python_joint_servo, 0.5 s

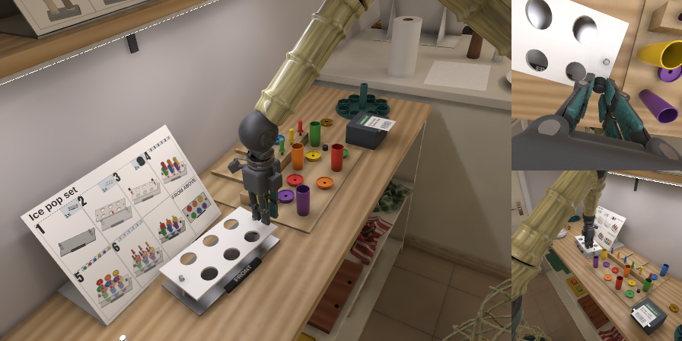R joints 131 4 32 98 -38 -45 71, 744 15 967, 1 0 -100, -40 -92 0, 19. Torso joints 644. Base. Camera 493 710 1616, 29 -76 -58, -95 -30 -8
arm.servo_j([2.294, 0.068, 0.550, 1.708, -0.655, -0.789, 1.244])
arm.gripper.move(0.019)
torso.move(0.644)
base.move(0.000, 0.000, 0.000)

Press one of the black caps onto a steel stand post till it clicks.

arm.servo_j([2.201, 0.082, 0.632, 1.763, -0.560, -0.804, 1.240])
arm.gripper.move(0.000)
